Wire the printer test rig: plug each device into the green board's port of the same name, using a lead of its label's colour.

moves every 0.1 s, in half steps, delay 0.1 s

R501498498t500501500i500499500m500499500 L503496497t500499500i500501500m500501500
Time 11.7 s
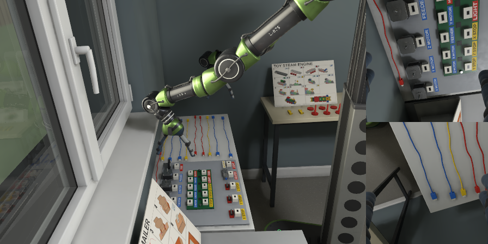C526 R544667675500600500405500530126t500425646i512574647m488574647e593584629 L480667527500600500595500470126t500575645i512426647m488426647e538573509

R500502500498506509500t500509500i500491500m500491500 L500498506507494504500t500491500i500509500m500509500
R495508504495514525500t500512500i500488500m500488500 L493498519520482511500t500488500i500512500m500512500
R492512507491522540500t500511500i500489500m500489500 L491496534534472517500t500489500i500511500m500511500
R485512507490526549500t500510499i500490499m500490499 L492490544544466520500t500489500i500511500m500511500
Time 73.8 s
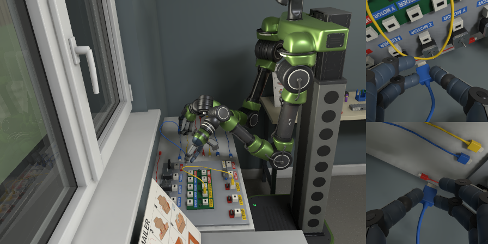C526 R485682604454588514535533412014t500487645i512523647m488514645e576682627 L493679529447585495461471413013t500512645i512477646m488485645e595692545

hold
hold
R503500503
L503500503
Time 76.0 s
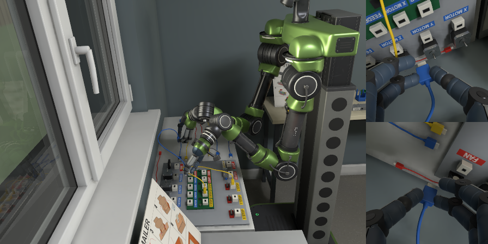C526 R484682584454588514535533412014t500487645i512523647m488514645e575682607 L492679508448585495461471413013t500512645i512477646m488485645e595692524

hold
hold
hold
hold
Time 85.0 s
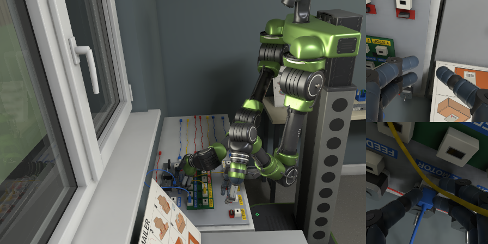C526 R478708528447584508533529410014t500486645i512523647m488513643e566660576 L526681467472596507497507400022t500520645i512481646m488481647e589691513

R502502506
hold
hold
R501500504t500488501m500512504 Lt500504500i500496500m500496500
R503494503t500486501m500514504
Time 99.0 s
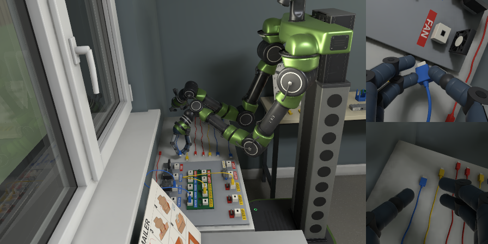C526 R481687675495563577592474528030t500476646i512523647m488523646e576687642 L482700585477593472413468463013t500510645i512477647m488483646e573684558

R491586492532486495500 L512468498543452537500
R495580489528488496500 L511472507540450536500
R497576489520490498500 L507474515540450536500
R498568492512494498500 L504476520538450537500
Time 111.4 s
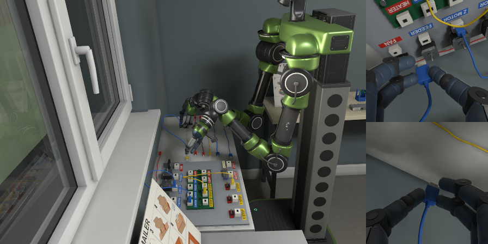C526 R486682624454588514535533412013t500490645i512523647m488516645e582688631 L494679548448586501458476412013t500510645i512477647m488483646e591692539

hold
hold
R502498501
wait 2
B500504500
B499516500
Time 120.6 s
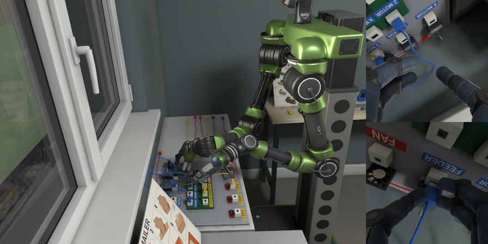C526 R479705550447584510533531411013t500490645i512523647m488516645e573677590 L502681499419558491469445422023t500520645i512481646m488480647e633688519

R503516503
R503520503
R501524504
R501528504
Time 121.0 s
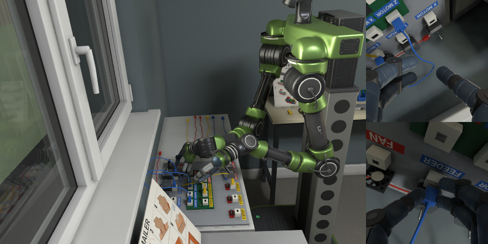C526 R479706550447584510533531411013t500490645i512523647m488516645e573677591 L502681499419558491469445422023t500520645i512481646m488480647e633688519

R501528504
R502526506
R502518506
R502510506
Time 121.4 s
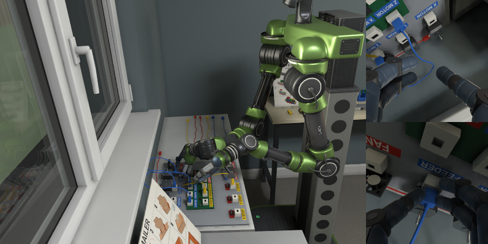C526 R479708549446584509532531411013t500489645i512523647m488515644e573677591 L502681499419558491469445422023t500520645i512481646m488480647e633688519

R499504504501500498500
hold
R501504504
hold
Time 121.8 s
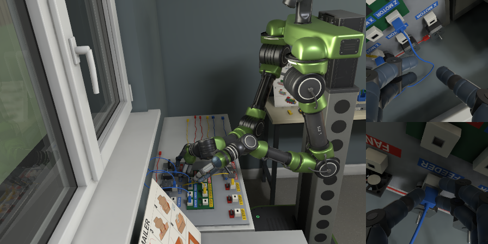C526 R479708549447584510533531411013t500489645i512523647m488516644e573677591 L502681498419558491469445422023t500520645i512481646m488480647e633688519

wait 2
R501502504t500509497m500488496 Lt500501500
R502498501t500501500m500499500
R507488502t500499500i500502500m500501500
R511476501t500497500i500503500m500502500
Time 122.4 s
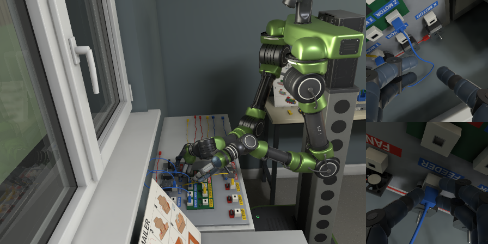C526 R479707549447584510533531411015t500488646i512523647m488517645e573677591 L501681498419558491469445422023t500521645i512481646m488480647e633688519

R521458500t500498499i500501500
R529438500i500498500
R543412498t500497500i500495500m500501500 L502498501498500501500
R551392502502498499500t500494500m500501501 L501498504498502499500
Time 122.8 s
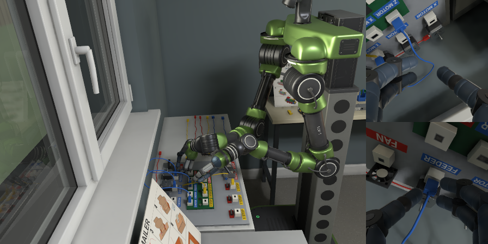C526 R483699549447584510533531411018t500486645i512523647m488518644e574678591 L502681499419558491469445423023t500521645i512481646m488480647e633688519

R543388512512490490500m500500502 L498498509493506498500
R528398529521478481500t500496500m500500502 L496498516491510497500
R501424546532468474500m500500501 L492498521486512494500
R480450560539462470500 L489500526483516493500
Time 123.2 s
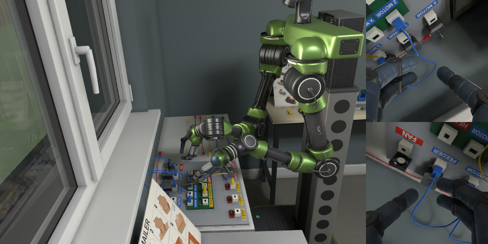C526 R488682552453587513544536418022t500480645i512520647m488519646e574677589 L501681500420559491465442427023t500521645i512481646m488480647e633688518

R464470569545460470500t500499500 L484500532479518492500
R458482575547458469500 L484498536476520490500
R456490578548458471500 L480498539474522491500
R458494582548458471500 L479498540474522489500
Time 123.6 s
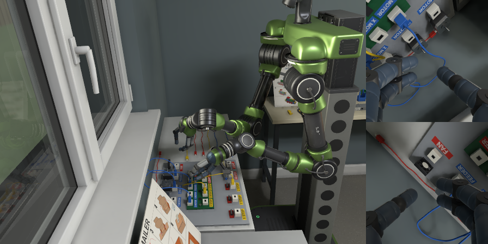C526 R481678566465590528571544445023t500479645i512520647m488519646e570676592 L497681506423563492453435441023t500521645i512481646m488480647e630689517

R458502584550458471500 L477498540472522490500
R460510583550458471500 L473496543472522492500
R466524581550456472500 L471498544472522492500
R473538577548456471500 L471500544472522492500
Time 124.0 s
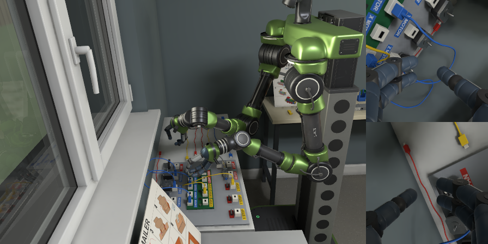C526 R475680578471586543586543472023t500479645i512520647m488519646e568677597 L494681512425565491444430456023t500521645i512481646m488480647e624690516

R484552572546454472500 L471498544472522492500
R492562565543454468500 L474498545472522492500
R500566556540454467500 L474498545472520492500
R504562549540454465500 L474498545472520492500
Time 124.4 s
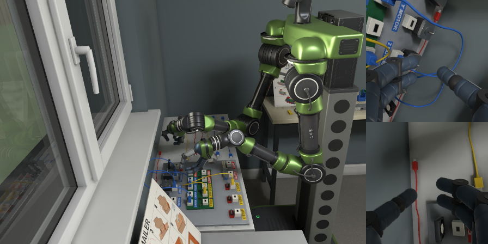C526 R473689589473578557595529506023t500479645i512520647m488519646e572681604 L489681519427568489436427474023t500521645i512481646m488480647e618692516

R504550543540456465500 L475498543472520492500
R501536537542456465500 L477498542472520492500
R495520531542456465500 L479498542471520492500
R487508527542454465500 L482498543471520492500
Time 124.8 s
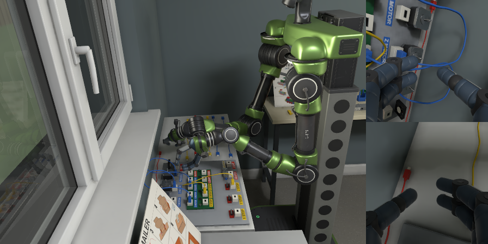C526 R473696596472567568593501537023t500479645i512520647m488519646e575684608 L484681527429569486430428496023t500521645i512481646m488480647e612692516

R477500520540454467500 L483500541471520492500
R467496516540452467500 L485498540473520493500
R455500511541452469500 L488498535473518493500
R446510508539450471500 L491500532475518495500
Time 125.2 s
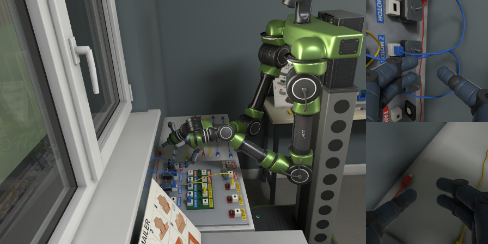C526 R468696599466558574580477555023t500479645i512520647m488519646e573683608 L482681532430570482428432513023t500521645i512481646m488480647e607693517

R440536503533458478500 L493498527478516496500
R442558503525466484500 L496500522480514496500
R457570502514480490500 L498498520482512497500
R473568502 L496500516487508498500
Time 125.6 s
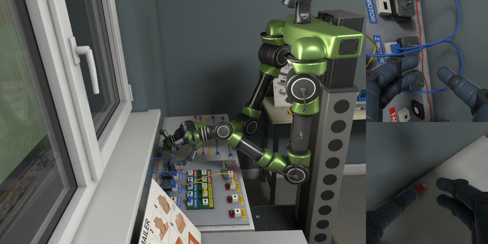C526 R458705599456550575564459565023t500479645i512520647m488519646e570682608 L480681536431569479428436528023t500521645i512481646m488480647e605693518

R490546501 L499498511491506498500
R496522501500498500500
R501506502
hold
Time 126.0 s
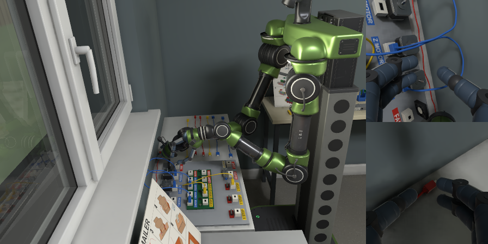C526 R456709599456550575563458565023t500479645i512520647m488519646e569681608 L480681537431569479428437531023t500521645i512481646m488480647e604693518

hold
R498498513i500499500
R492498529499502502500
R487498546499504502500
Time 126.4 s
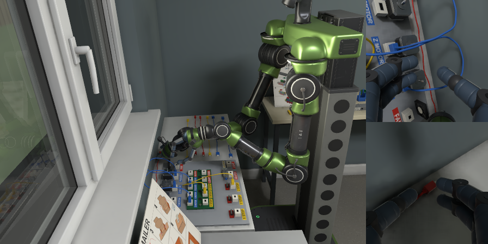C526 R456709602456550574563459565023t500479645i512519647m488519646e569682609 L480681537431569479428437531023t500521645i512481646m488480647e604693518

R483502553499506502500
R485510542
R491518526
R499524511500504500500
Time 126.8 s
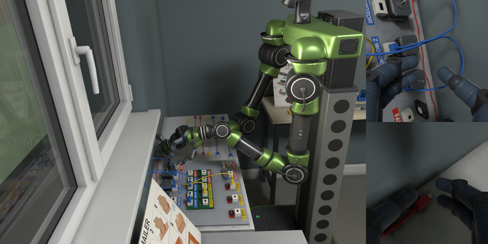C526 R453711608457550575565459564023t500479645i512519647m488519646e568682611 L480681537431569479428437531023t500521645i512481646m488480647e604693518

R505524503500508500500
R510516497500518500500
R515508493500528500500
R519502492500538500500
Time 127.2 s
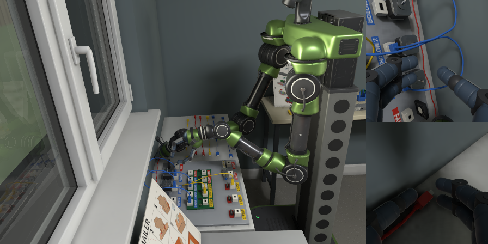C526 R454714608463550579570459559022t500479645i512519647m488519646e566680610 L480681537431569479428437531023t500521645i512481646m488480647e604693518

R520500492498544501500
R522500491498546501500t500500501
R523500493500548500500
R523500493499548498500
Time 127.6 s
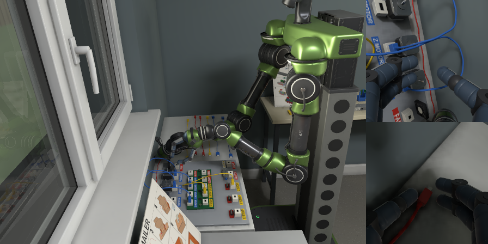C526 R458714607487550586584460537021t500480645i512519647m488519646e559675604 L480681537431569479428437531023t500521645i512481646m488480647e604693518

R523500493499548498500
R521500494500542500500
R518500497500532500500
R512500498500520500500
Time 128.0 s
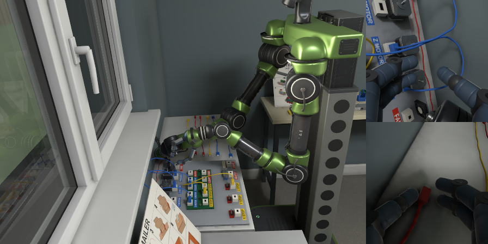C526 R462714605506550586590460517021t500481646i512519647m488519646e551667599 L480681537431569479428437531023t500521645i512481646m488480647e604693518

hold
Rt500498500
hold
hold
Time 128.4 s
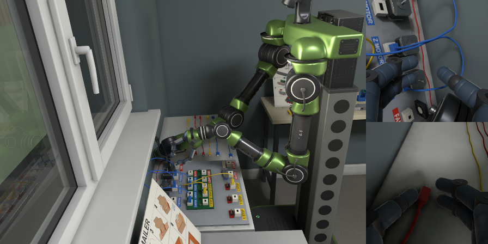C526 R462714605509550586590460514022t500480645i512519647m488519646e550665599 L480681537431569479428437531023t500521645i512481646m488480647e605693518

R501502502499498498500t500502500i500498500m500499500
R499504502499496498500t500508497i500494498m500495498
R499508502t500515494i500489496m500489496
R499508502499496498500t500517493i500487495m500487496
R499504502t500494503i500504502m500503502
Rt500489505i500508503
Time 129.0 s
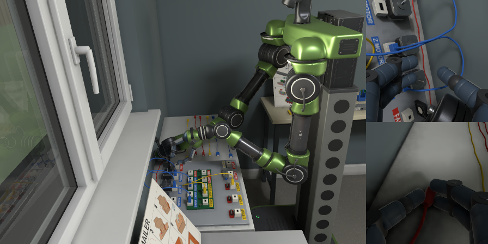C526 R462715605508550586590459516002t500492641i512508643m488514645e549665599 L480681537431569479428437531023t500521645i512481646m488480647e605693518

Rt500486505m500504502
Rt500488504
Rt500488503m500501500 L501500502
Rt500487504
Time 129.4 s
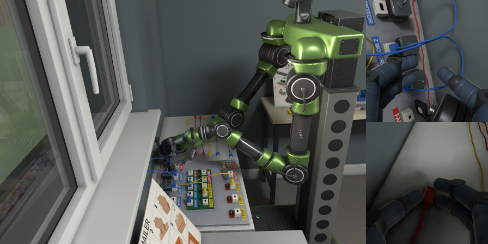C526 R462715605507550586590459516015t500486644i512517646m488518647e549665599 L480681537431569479428437531023t500521645i512481646m488480647e604693518

Rt500498501i500506500m500481493
Rt500505501m500480491
Rt500517495m500480491
Rm500481489
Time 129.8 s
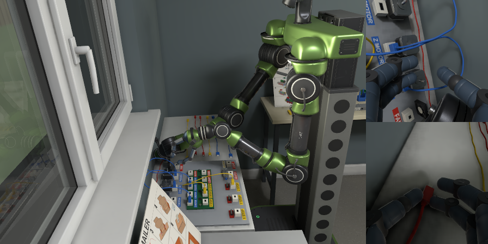C526 R461715605507550586590459516010t500489645i512523646m488510644e549665599 L480682537431569479428437531023t500521645i512481646m488480647e604693518

hold
Rt500512495m500479489
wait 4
Rt500516493m500480489
Rt500517492
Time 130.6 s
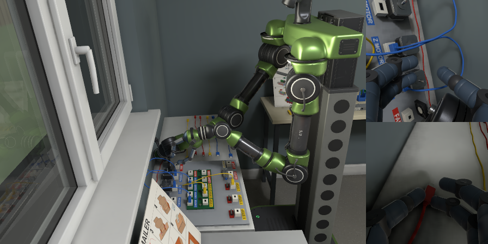C526 R461715605507550586590459516010t500490645i512523646m488510644e549665599 L480681537431569479428437531023t500521645i512481646m488480647e604693518

hold
hold
hold
hold
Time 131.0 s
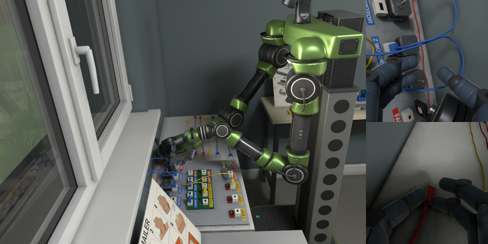C526 R461715605507550586590459516009t500491644i512523646m488511644e549665599 L480681537431569479428437531023t500521645i512481646m488480647e604693518

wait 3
R504486507501500504500
R504470513503500510500
R506450534507502523500
R513438557511506536500
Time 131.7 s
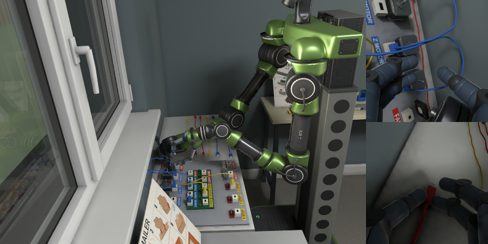C526 R462712607505549587591463516009t500491644i512523646m488511644e552668600 L480682537431569479428437531023t500521645i512481646m488480647e604693518

R528434586510510547500 L500498506498500499500
R538434607508516554500 L498496515495502497500
R551438627502520556500 L491492534486504494500
R558444637497524551500 L486488552476506490500
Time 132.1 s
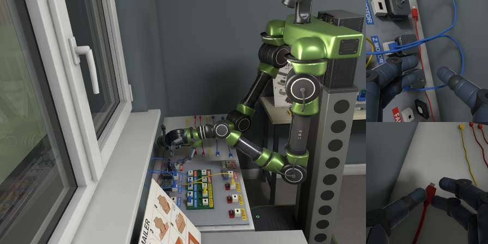C526 R466701623498547588599489508009t500491644i512523646m488511644e564679609 L480681539431569477428439533023t500521645i512481646m488480647e603693519

R561454642487526546500 L484480574466508485500
R562462644477528540500 L485476590459510483500
R562472644465530536500 L488476600452510481500
R560480639457530532500 L491480603450510479500
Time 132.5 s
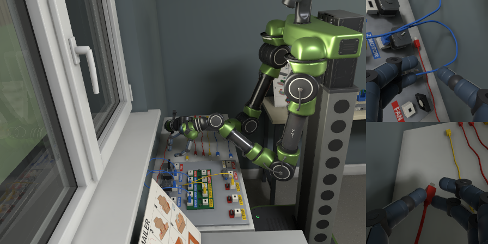C526 R476695646499557582599513492009t500491644i512523646m488511644e575686620 L477678552436569466425455548023t500521645i512481646m488480647e591691526

R559488626451528531500 L490490607452510479500
R555492615447526531500 L488502608453512476500
R553494599445524533500 L483518611455510476500
R549494588445524533500 L481530612457510473500
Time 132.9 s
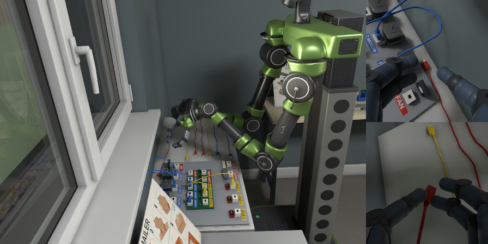C526 R485694665498578562593525472009t500491644i512523646m488511644e582689628 L475678569442565450424480562024t500521645i512481646m488480647e579687538

R548494571446524537500 L479540613460510472500
R547494561449526538500 L479546611462510472500
R548492550452526542500 L482550608462508472500
R548492542454528543500 L487552602465508473500
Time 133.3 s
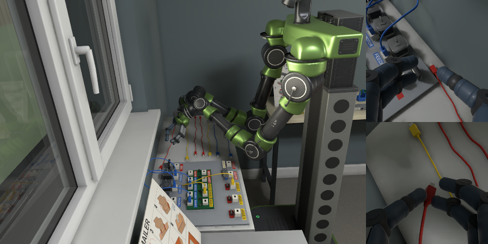C526 R492694676487592537581532451009t500491644i512523646m488511644e588690632 L471685587450560438426507567024t500521645i512481646m488480647e570679552

R550492533457530544500 L491554595465508475500
R549492525459534546500 L495558587467506474500
R549494519463536544500 L497560574470506478500
R546496515467536543500 L497562559473506481500
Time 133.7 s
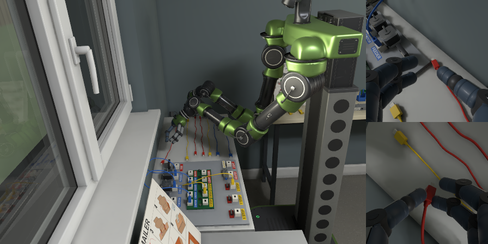C526 R499693681468593519561536429009t500491644i512523646m488511644e598692633 L470695602456554428431531565024t500521645i512481646m488480647e563668566

R543496512472534538500 L497564539481506487500
R536496508477530534500 L498564521489504491500
R526496505484520524500 L498558509
R517496501491512513500 L499550502
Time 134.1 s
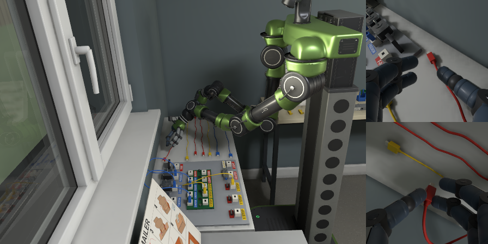C526 R505693682452587512541534415009t500491644i512523646m488511644e607693629 L469705608458549424434541563024t500521645i512481646m488480647e559661572

R508498500497506505500 L500532500
R504498499
hold
L501500498
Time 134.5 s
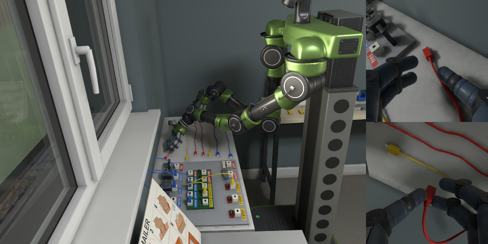C526 R506693683451586512538534414009t500491644i512523646m488511644e608693629 L469709608457550424435541564024t500521645i512481646m488480647e559660573

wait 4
R501498496 L503498495
hold
hold
hold
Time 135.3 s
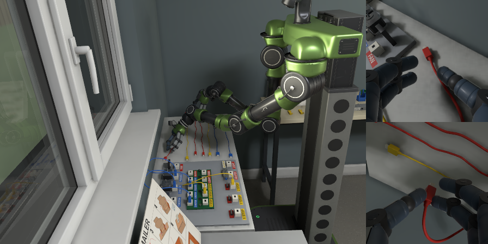C526 R506693682451586512538534414009t500491644i512523646m488511644e608693629 L469709607457550425435541564024t500521645i512481646m488480647e559661573

hold
L493498490t500498500i500501500m500502500
R501498498499500502500 L485498477500498500500t500490497i500507498m500508498
L473500464t500497499i500502499m500503499
L468502455t500489496i500509497m500509497
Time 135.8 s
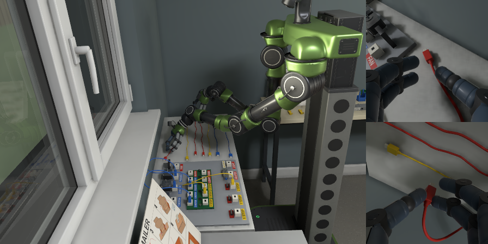C526 R506693682450586512538534414009t500491644i512523646m488511644e609693629 L467710605458550424434541563013t500515644i512485645m488485646e558661571

R502496499500500500500 L469510453500498500500t500504502i500498501m500497501
L476516455t500504502
L486520467
L494522479
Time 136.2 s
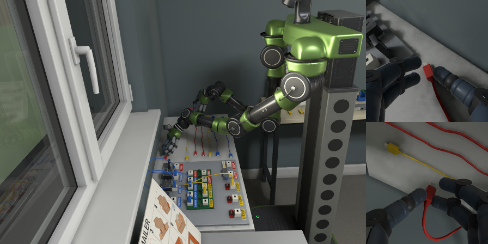C526 R506692682450586512538534414009t500491644i512523646m488511644e608693629 L462712598459550424434541563018t500518645i512483646m488483646e556662568

R501498498 L498518488
L500514492
L501508496
hold
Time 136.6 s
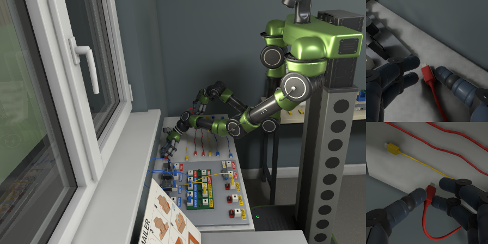C526 R506692682450586512538534414009t500491644i512523646m488511644e608693629 L461714597458550424434541563018t500518645i512483646m488483646e556662568

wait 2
Li500494501m500519493
Lt500493500i500494500m500520491
Lt500482496m500520491
Lt500482495i500498500m500518489
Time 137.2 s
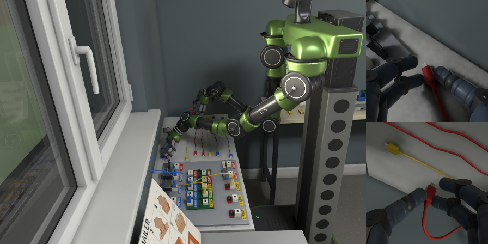C526 R506692682450586512538534414009t500491644i512523646m488511644e608693629 L461714597458550424434541563013t500515646i512478646m488493643e556662568

hold
Lt500487495m500521487
Lm500521488
hold
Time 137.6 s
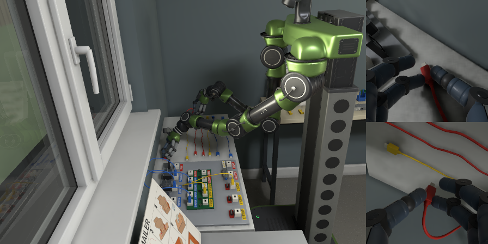C526 R506692682450586512538534414009t500491644i512523646m488511644e608693629 L461715597458550424434541563011t500513646i512477647m488492643e556662568

hold
Lt500482492m500520489
Lt500481491
hold
Lm500521488
